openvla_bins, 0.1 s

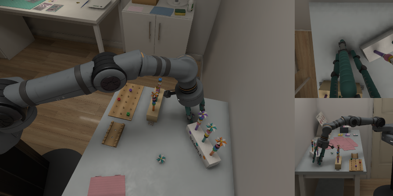R 211 71 758, 31 56 77, 49 60 -64, 53. Base. Camera 647, 1 -64 -77

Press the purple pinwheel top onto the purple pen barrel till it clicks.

128 128 128 128 128 128 105 128 128 128
